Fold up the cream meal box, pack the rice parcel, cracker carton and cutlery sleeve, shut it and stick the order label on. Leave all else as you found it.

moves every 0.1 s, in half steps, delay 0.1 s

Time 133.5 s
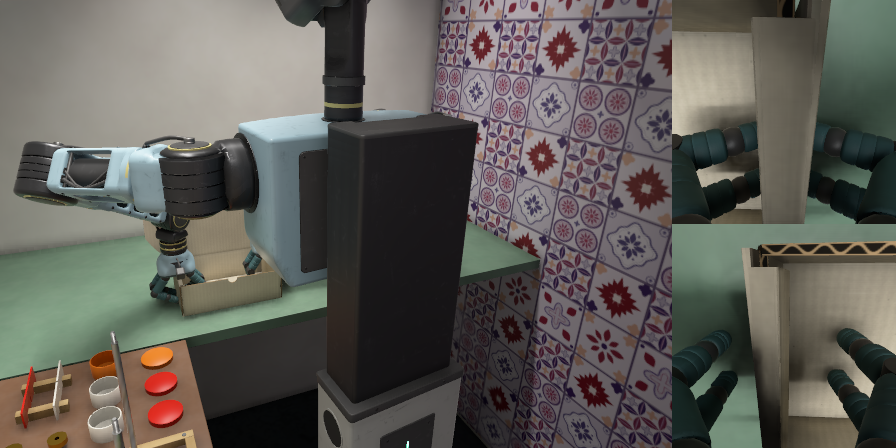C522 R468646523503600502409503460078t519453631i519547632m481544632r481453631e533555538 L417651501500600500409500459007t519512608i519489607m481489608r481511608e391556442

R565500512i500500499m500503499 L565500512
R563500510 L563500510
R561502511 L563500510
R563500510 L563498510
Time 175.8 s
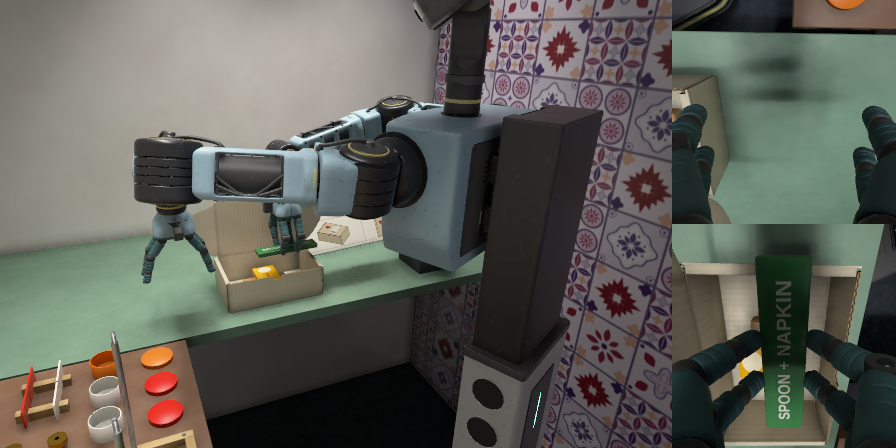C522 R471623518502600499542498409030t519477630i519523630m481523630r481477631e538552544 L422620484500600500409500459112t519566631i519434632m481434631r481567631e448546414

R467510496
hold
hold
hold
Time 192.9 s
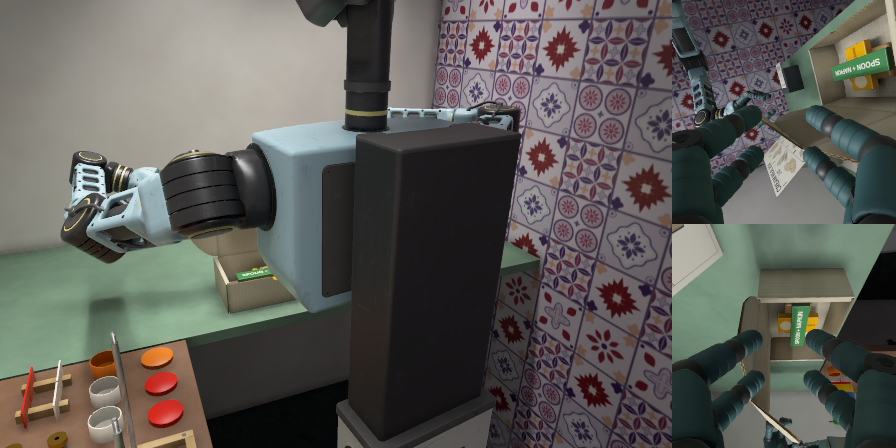C522 R500597548447581474541498409031t519476631i519524631m481524631r481476631e594550520 L425590510592537512462589524032t519524631i519476631m481476631r481524631e409575435

L485502505550528540500e494468513
R496496506e493498504 L485502505550528540500
Re494494502 L483502506550528540500
L482504508550528542500
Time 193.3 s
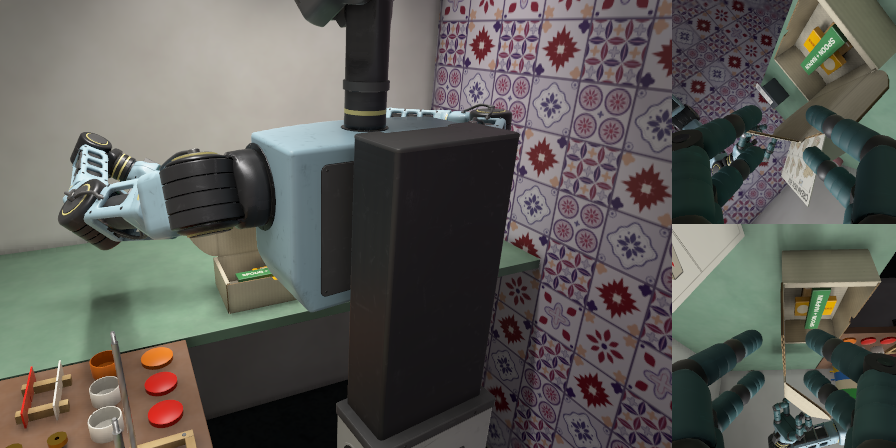C522 R499596552441576473540499408031t519476631i519524631m481524631r481476631e593550521 L421591511583555511450565557032t519524631i519476631m481476631r481524631e408571436

L481506513550530542500
L486510513550530540500
L487514513551530540500
R501500497 L491518511551528540500
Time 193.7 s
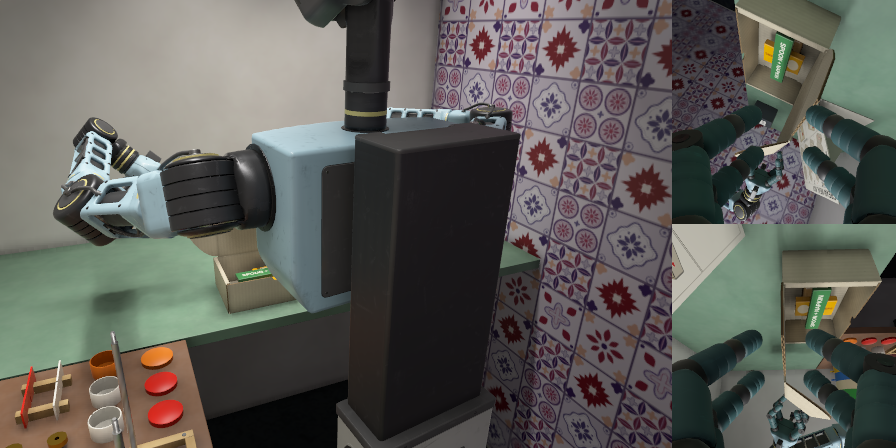C522 R499596553441577473540499408031t519476631i519524631m481524631r481476631e592550521 L418593514569570516451529582032t519524631i519476631m481476631r481524631e407570435

L495518510548526536500
L498512507532518525500
hold
L500502500506502504500
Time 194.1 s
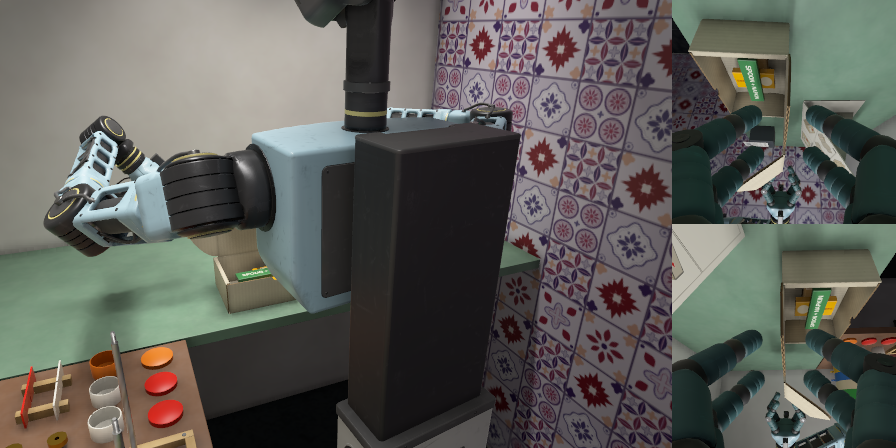C522 R499596553441577473540499408031t519476631i519524631m481524631r481476631e592550521 L417596516559577525460502592032t519524631i519476631m481476631r481524631e405572431

hold
hold
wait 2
R499498496
L501500496
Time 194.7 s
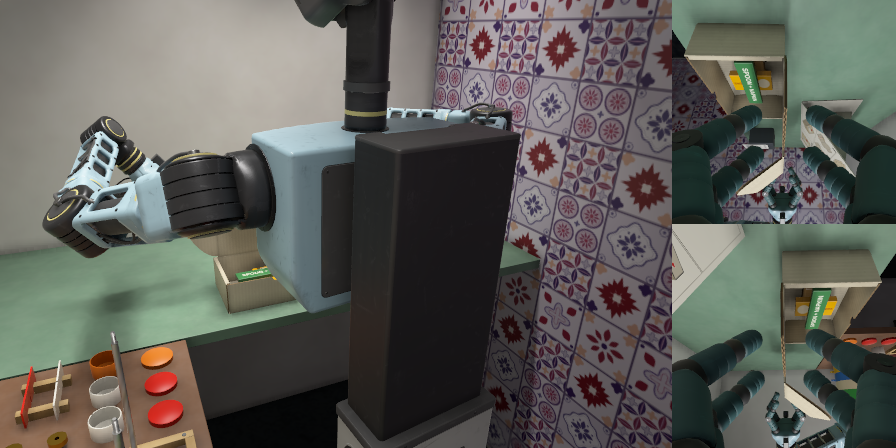C522 R499596553441577473540499408031t519476631i519524631m481524631r481476631e592550521 L417596516559577525460501591032t519524631i519476631m481476631r481524631e405572431

hold
R499500496
hold
hold
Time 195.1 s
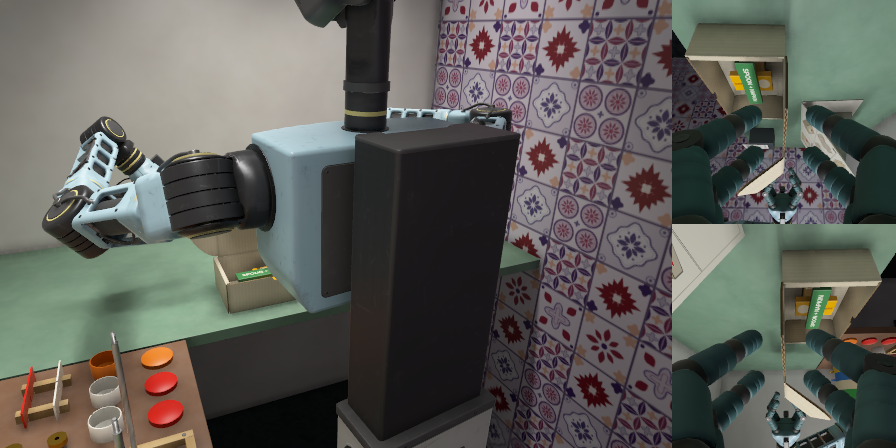C522 R498596552441577473540499408031t519476631i519524631m481524631r481476631e592550521 L417596516559577525460501591032t519524631i519476631m481476631r481524631e405573431

R501498497
R496506495t500504500i500495500m500495500r500505500 L506506500t500495500i500504500m500505500r500496500
R484520489 L518520504
R473534484t500504500i500495500 L528534507t500495500i500504500m500505500r500496500
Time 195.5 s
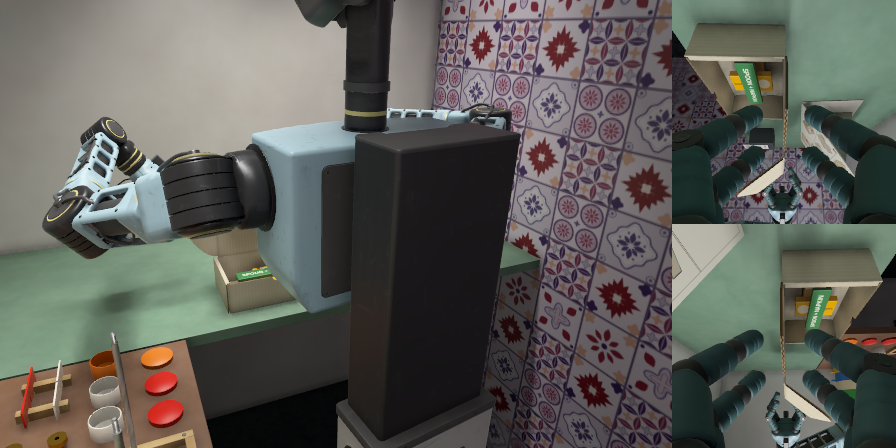C522 R497598552442577473540499408025t519479631i519521631m481521631r481479631e592550521 L418598517559577525460501591026t519520631i519478631m481479631r481521631e406573431

R469538483t500504500i500495500m500495500r500505500 L531540511t500496500i500504500m500505500r500496500
R469540483t500502500i500496499m500496499r500504499 L533540510i500504500r500496500
R469540483t500509497i500485495m500485495r500515495 L534540512t500499500i500500501m500501500r500499500
R476532485t500503499i500494498m500494498r500506498 L526532508t500494498i500507498m500508497r500492498e508508506
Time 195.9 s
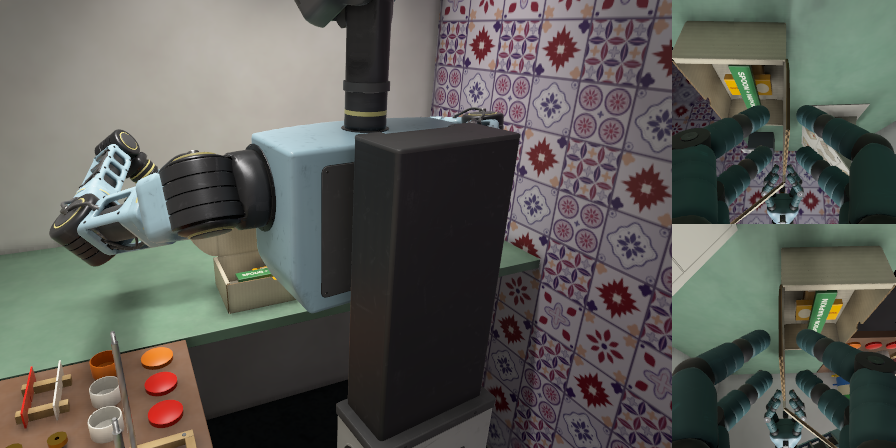C522 R491605549442577473540499408014t519484630i519514630m481514630r481486630e588553523 L424605519559577525460501592018t519517631i519482631m481483631r481517631e408577431

R486518490t500510496i500485494m500485494r500515494 L516518505t500499500i500502500m500501500r500499500
Rt500497502i500507503m500506503r500494503 Lt500496499i500506498m500507498r500494498
Rm500508503r500492503 Lt500502501i500499501m500498501r500502501
Rt500494503i500511504m500510504r500490504
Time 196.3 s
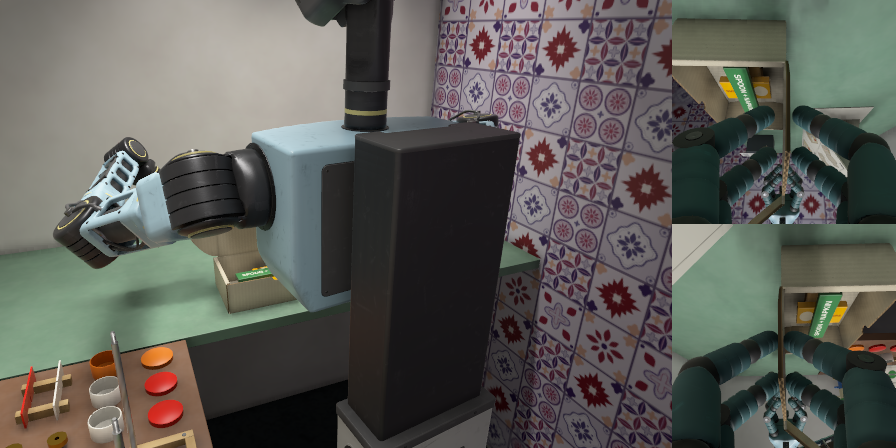C522 R490608548441577473540499408010t519486630i519512630m481512630r481488630e587554523 L426608520559577525460501591011t519513630i519486630m481488630r481513630e408577431

Ri500505502m500505502r500495502 Lm500496501
Rt500499500i500501500r500499500 Le496490501
Rm500500499 Lt500501500e486474496
Rm500499500 Le479458494
